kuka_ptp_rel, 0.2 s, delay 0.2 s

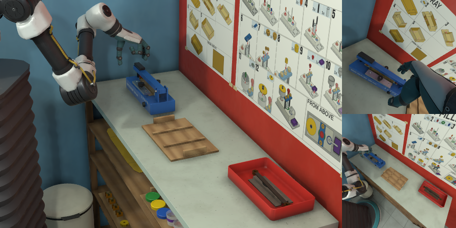R joints 11 22 113 -14 -100 57, 438 -421 194, 9 -6 -99, 48 -87 10, 81, tips 15 -1 124, 24 94 126, 6 95 126, -10 40 66, -21 39 60. Torso joints 431. Base. Camera -1464 -777 859, 90 10 -42, 11 -99 0

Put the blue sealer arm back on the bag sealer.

PTP_REL {A1 0.07, A2 -0.11, A3 0.07, A4 -0.11, A5 -0.11, A6 -0.10}
